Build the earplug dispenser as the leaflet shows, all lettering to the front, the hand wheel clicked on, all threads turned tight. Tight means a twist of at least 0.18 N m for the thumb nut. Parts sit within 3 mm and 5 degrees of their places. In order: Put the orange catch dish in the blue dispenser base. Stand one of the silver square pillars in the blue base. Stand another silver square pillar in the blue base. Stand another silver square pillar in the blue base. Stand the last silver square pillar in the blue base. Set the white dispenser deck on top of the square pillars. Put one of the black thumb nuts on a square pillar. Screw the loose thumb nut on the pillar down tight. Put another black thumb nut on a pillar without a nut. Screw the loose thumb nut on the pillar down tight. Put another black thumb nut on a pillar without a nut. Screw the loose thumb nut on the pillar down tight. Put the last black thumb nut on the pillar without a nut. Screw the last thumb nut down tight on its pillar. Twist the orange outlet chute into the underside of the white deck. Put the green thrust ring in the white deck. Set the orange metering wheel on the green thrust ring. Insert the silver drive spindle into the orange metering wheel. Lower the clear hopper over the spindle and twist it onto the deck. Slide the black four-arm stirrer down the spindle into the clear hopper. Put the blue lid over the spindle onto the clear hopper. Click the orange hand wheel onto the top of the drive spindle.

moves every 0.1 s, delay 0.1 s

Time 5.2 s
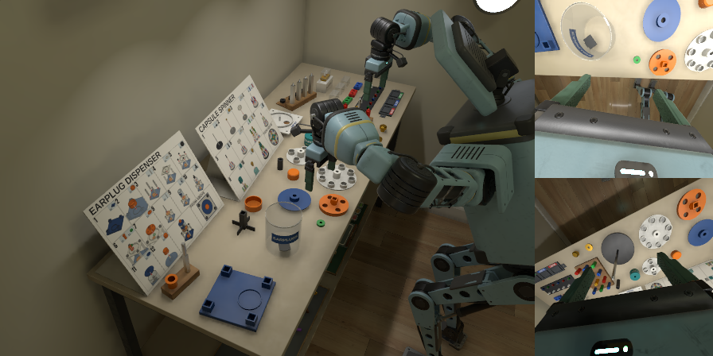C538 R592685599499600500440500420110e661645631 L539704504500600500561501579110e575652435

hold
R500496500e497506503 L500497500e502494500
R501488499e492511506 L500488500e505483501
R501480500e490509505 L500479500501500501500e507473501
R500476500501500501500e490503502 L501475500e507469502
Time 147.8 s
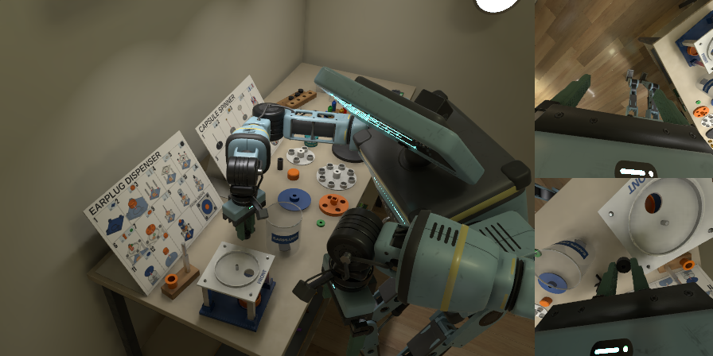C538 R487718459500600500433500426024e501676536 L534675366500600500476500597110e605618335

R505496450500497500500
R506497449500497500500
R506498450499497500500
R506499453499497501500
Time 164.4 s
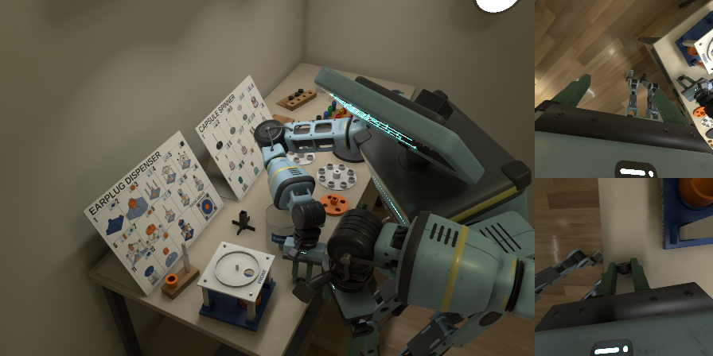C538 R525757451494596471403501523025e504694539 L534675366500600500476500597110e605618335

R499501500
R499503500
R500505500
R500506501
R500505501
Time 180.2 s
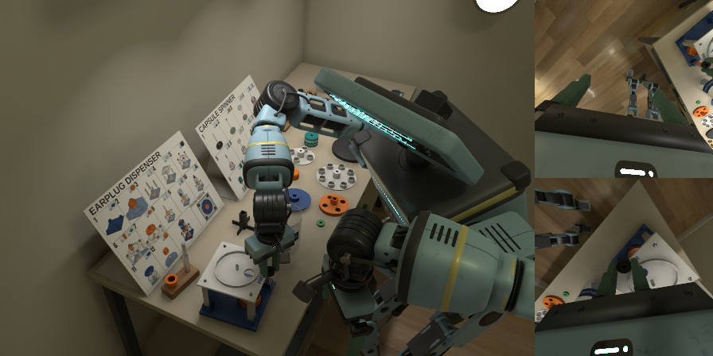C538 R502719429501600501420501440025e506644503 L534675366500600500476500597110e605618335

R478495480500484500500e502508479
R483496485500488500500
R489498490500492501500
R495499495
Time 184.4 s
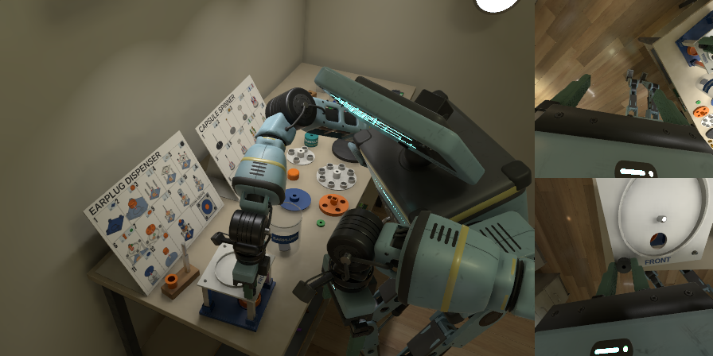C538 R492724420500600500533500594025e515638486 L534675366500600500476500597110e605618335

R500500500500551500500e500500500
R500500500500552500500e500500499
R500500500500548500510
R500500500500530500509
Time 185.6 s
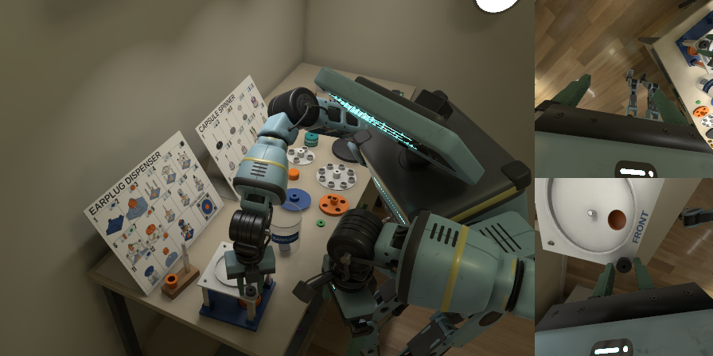C538 R492724420500600500598500519034e516636485 L534675366500600500476500597110e605618335

R500500500500459500500
R500500500500451500500
R500500500500449500500
R500500500500448500500
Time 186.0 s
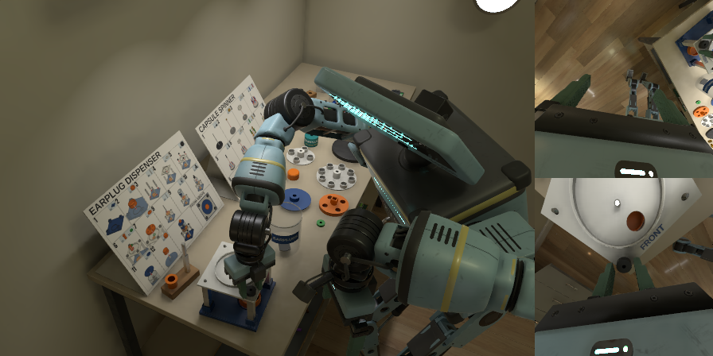C538 R492724420500600500577500564034e513639487 L534675366500600500476500597110e605618335

R500500500500448500500
R500500500500448500500
R500500501500448500500
R500501500500448500500
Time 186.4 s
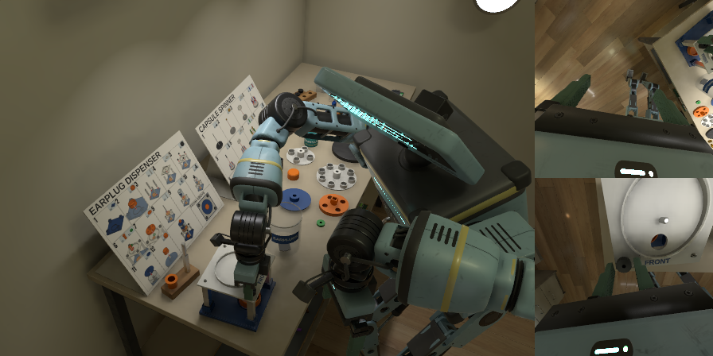C538 R492724420500600500500500600034e509646491 L534675366500600500476500597110e605618335

R500501500500449500500
R500500500500449500500e496508504
R500500500500448500500
R500500500500448500500
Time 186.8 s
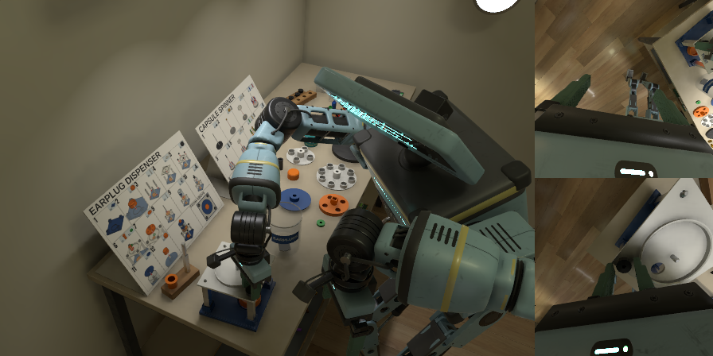C538 R492724420500600500430500572034e507650493 L534675366500600500476500597110e605618335

R500500500500448500500
R500500500500449500500
R501500500500448499500e498506503
R501500500500448499500
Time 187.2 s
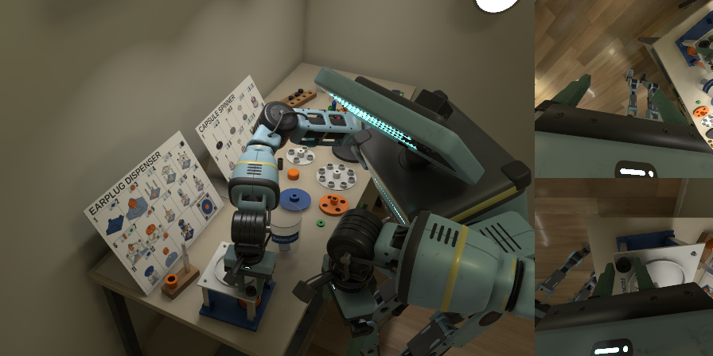C538 R492724420500600500401500512034e505653494 L534675366500600500476500597110e605618335

R500500500499448500500
R500501500499449500500
R500500500500449500500
R500500500500448500500
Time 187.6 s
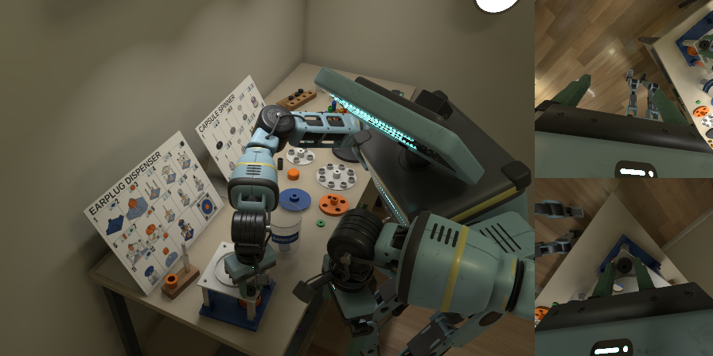C538 R492724420500600499421500439034e504657495 L534675366500600500476500597110e605618335

R500500500500448500500e499504500
R500500500500448500500
R500500500500452500500
R500501500500470500500
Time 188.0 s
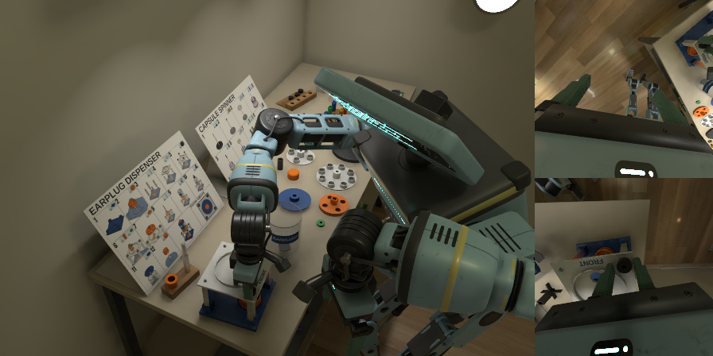C538 R492724420500600500486500401034e504659496 L534675366500600500476500597110e605618335

R500500500500489500500
hold
R500500500500500500480
hold
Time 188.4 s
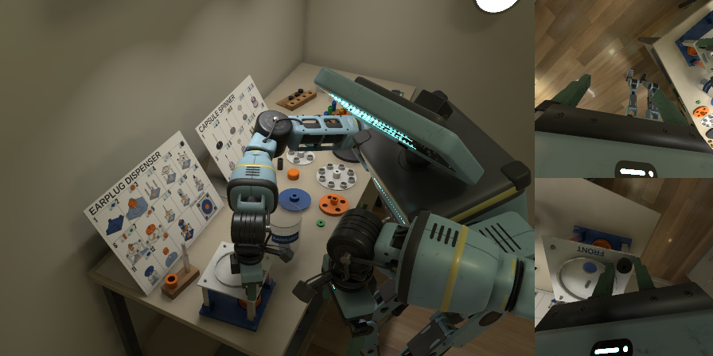C538 R492724420500600500513500401033e503660496 L534675366500600500476500597110e605618335

hold
R500500500
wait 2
R500500500500522500500
R500500500500543500500
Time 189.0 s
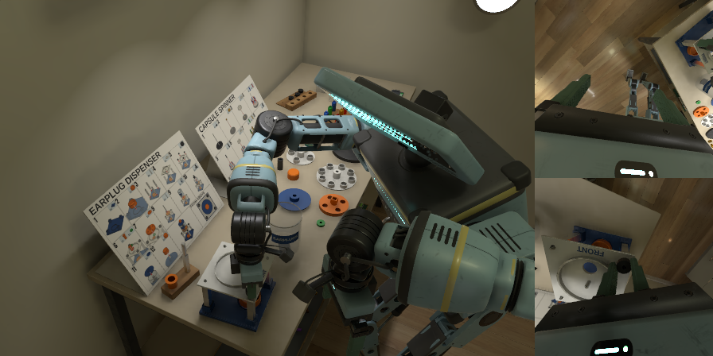C538 R492724420500600500510500400024e503660496 L534675366500600500476500597110e605618335

R500500500500551500500e502491498
R500500500500552500500
R500500500501552500500
R500500501501552500500
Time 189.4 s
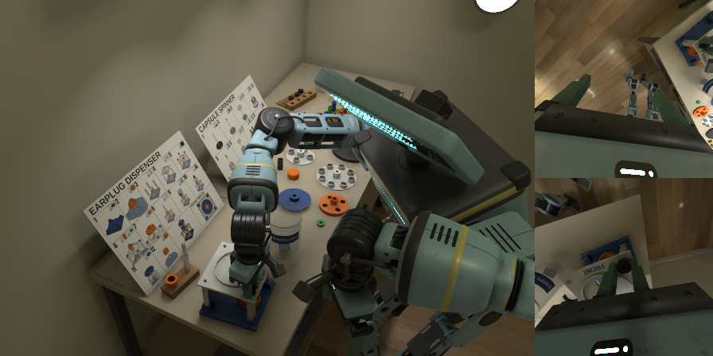C538 R492724420500600499446499416024e504657495 L534675366500600500476500597110e605618335

R500500501500552500500
R500500501500552500500e502492498
R500500501501552500500
R500500500501552500500
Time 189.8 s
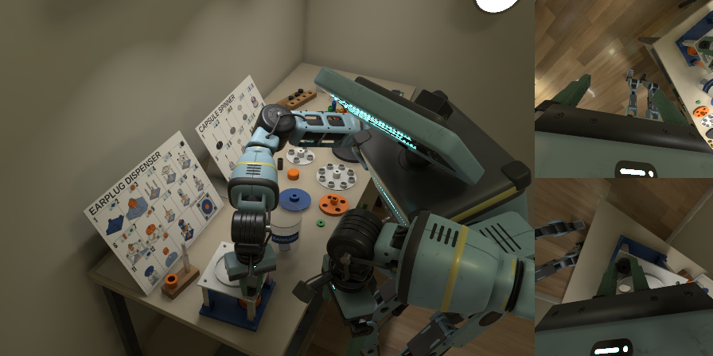C538 R492724420500600499401500487024e505654495 L534675366500600500476500597110e605617335

R500500500501552500500e505489496
R500500500500552500500
R500500501500551500500
R500500501500551500500
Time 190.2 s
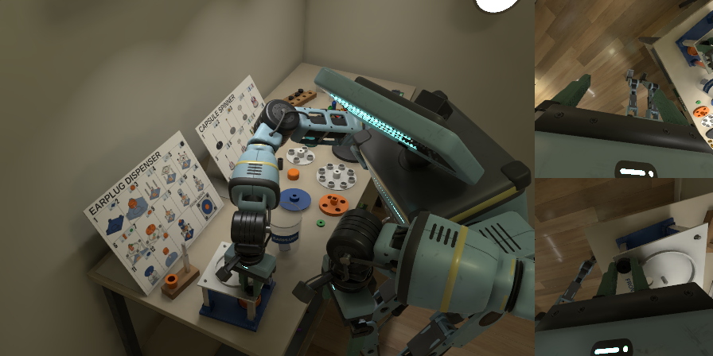C538 R492724420500600499420500560024e507650493 L534675366500600500476500597110e605618335

R500500500501552499500
R501500500501552499500e507488493
R501500500501552500500
R501500500500552500500
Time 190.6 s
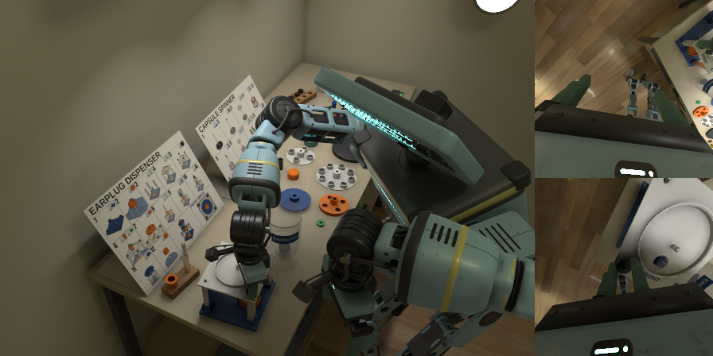C538 R492724420500600499485501599024e509645491 L534676366500600500476500597110e605618335

R500500500500552500500
R500500500500552500500
R500500500500552500500
R500500500500552499500
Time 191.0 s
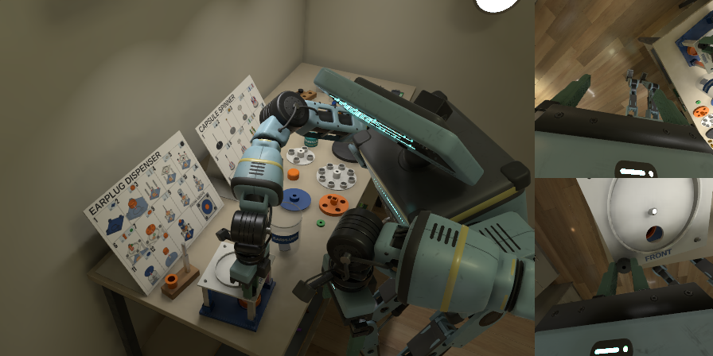C538 R492725420499600499550501587024e511642489 L534675366500600500476500597110e605618335

R500500500500552499500
R501500500501548500510
R501499500501530500500
hold
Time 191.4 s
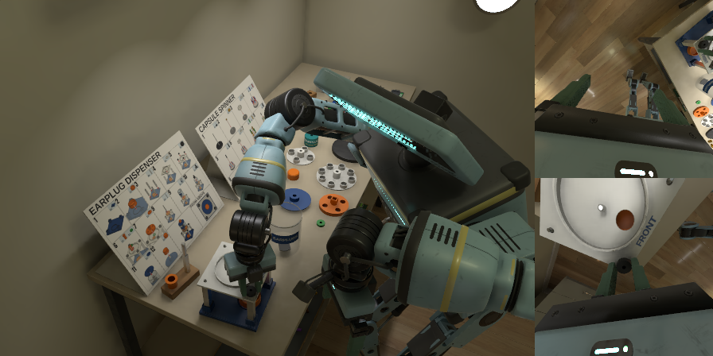C538 R492725420500600500597500523034e515637486 L534675366500600500476500597110e605618335

hold
R499500500500496500500
R500500500500479500500
R500500500500459500500
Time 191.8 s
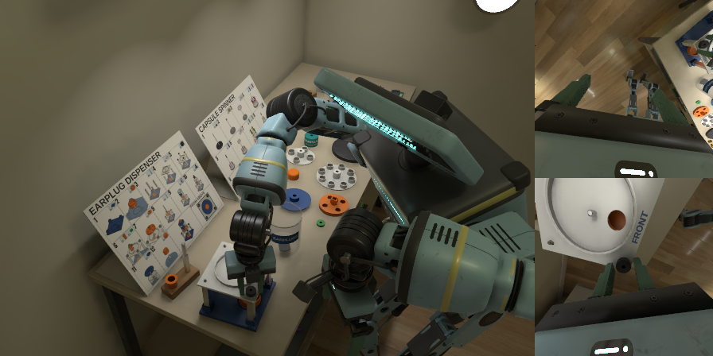C538 R492724420500600500597500525034e515638486 L534675366500600500476500597110e605618335

R500501500500450500500
R500501500500448500500e492510507
R500500500500448500500
R500500500500448500500
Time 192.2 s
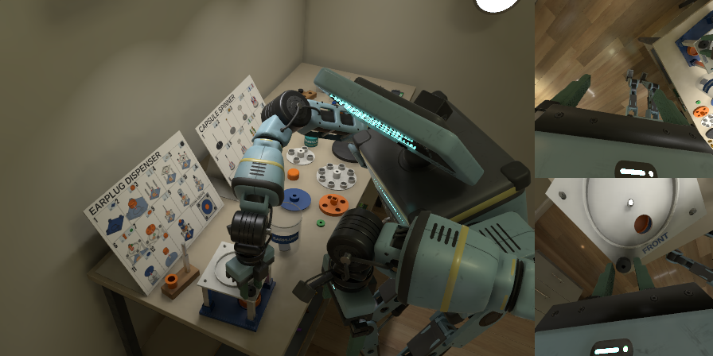C538 R492724420499600500555500584034e511642490 L534675366500600500476500597110e605618335

R500501500500449499500
R500500500500448500500
R500500500500448500500e495509505
R500500500500448500500
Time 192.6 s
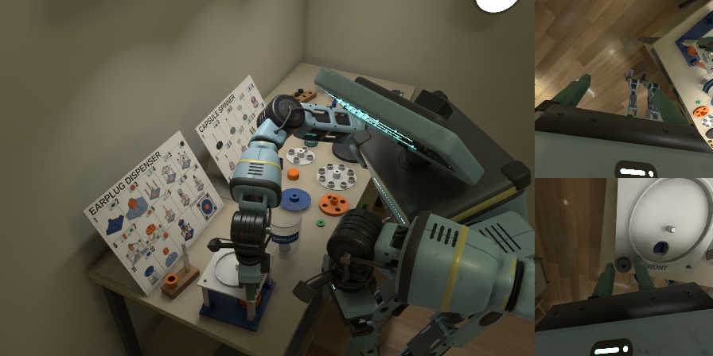C538 R492724420500600500480500598034e508647492 L534675366500600500476500597110e605618335

R500500500500449500500
R500501500500448500500
R500500500499448500500e496508504
R500500500500448499500
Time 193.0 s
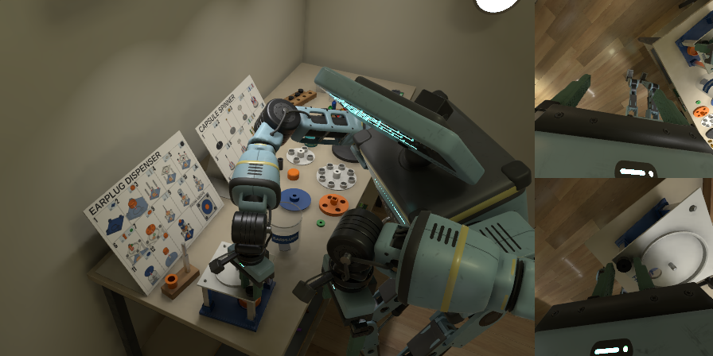C538 R492724420500600500417500556034e506651494 L534675366500600500476500597110e605618335

R500500500500448500500
R500500500500449500500
R500501500500449500500e498506502
R500500500500448500500
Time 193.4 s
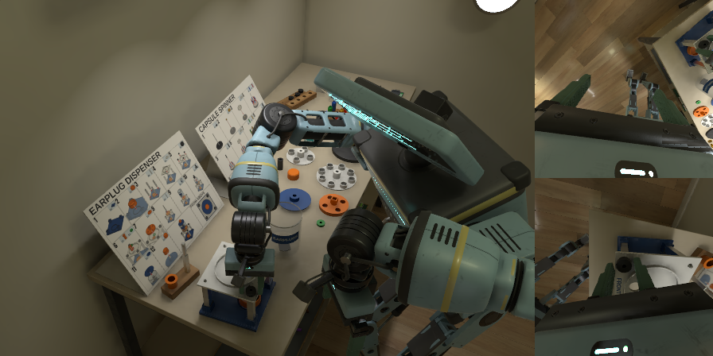C538 R492724420500600500401500483034e505655495 L534675366500600500476500597110e605618335

R500500500500448500500
R500500500500448499500
R500500500500448500500
R500501500500449500500e499505502
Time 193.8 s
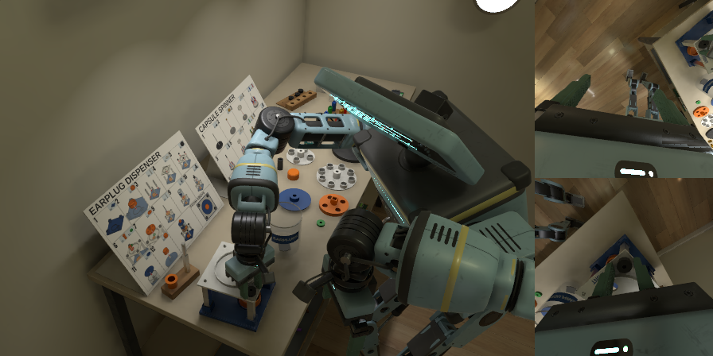C538 R492724420500600500442500419034e504659495 L534675366500600500476500597110e605618335

R500500500500449500500
R500500500500452500500
R500501500500469500500
hold
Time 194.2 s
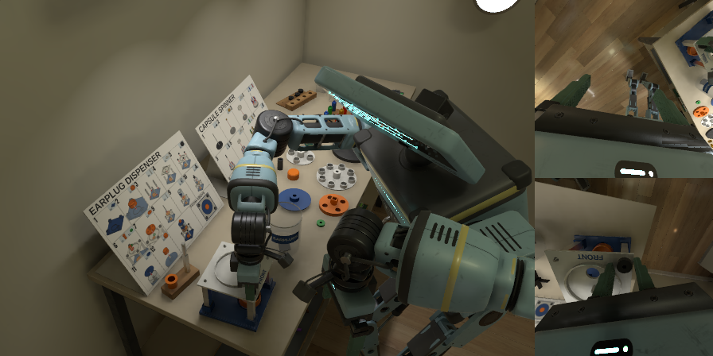C538 R492725420500600500509500400034e503661496 L534675366500600500476500597110e605617335

hold
R501500500500500500480
hold
hold
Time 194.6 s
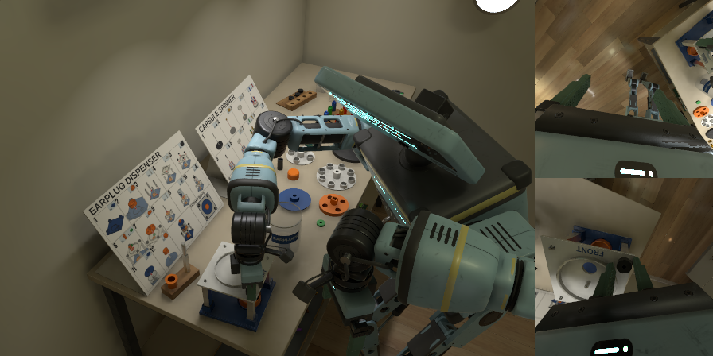C538 R492724420500600500513500401024e503661496 L534675366500600500476500597110e605617335

hold
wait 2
R500500500500521500500
R500500500500543500500e502492500
R500500500500551500500
